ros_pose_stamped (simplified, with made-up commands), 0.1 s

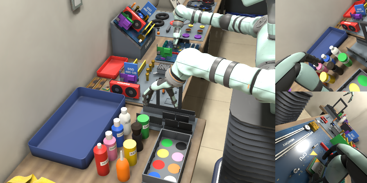R 564 -423 16, 0 0 -100, 2 100 0, 26, tips 13 13 91, 13 66 92, 6 37 61. L 425 407 234, -6 0 -100, -100 -1 6, 81, tips 13 10 103, 18 -89 104, 3 -90 105. Base. Camera 216 1151 841, 30 -76 -58, -94 -34 -4
right_pose: {position: {x: 0.5636, y: -0.4226, z: 0.0164}, orientation: {x: 0.011, y: 1.000, z: 0.000, w: 0.001}}
right_gripper: {position: 0.0262}
right_thumb: {thumb_x: 0.0132, thumb_y: 0.0125, thumb_z: 0.0910}
right_index: {index_x: 0.0131, index_y: 0.0658, index_z: 0.0917}
right_middle: {middle_x: 0.0057, middle_y: 0.0368, middle_z: 0.0613}
left_pose: {position: {x: 0.4246, y: 0.4066, z: 0.2338}, orientation: {x: 0.709, y: -0.705, z: -0.021, w: 0.021}}
left_gripper: {position: 0.0806}
left_thumb: {thumb_x: 0.0127, thumb_y: 0.0103, thumb_z: 0.1033}
left_index: {index_x: 0.0178, index_y: -0.0890, index_z: 0.1043}
left_middle: {middle_x: 0.0034, middle_y: -0.0895, middle_z: 0.1052}
base: {forward: 0.0000, left: 0.0000, turn_left: 0.000}

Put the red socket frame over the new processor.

right_pose: {position: {x: 0.5635, y: -0.4232, z: 0.0248}, orientation: {x: 0.010, y: 1.000, z: 0.000, w: 0.001}}
right_gripper: {position: 0.0264}
right_thumb: {thumb_x: 0.0132, thumb_y: 0.0131, thumb_z: 0.0910}
right_index: {index_x: 0.0127, index_y: 0.0660, index_z: 0.0917}
right_middle: {middle_x: 0.0057, middle_y: 0.0370, middle_z: 0.0614}
left_pose: {position: {x: 0.4245, y: 0.4067, z: 0.2338}, orientation: {x: 0.709, y: -0.705, z: -0.021, w: 0.021}}
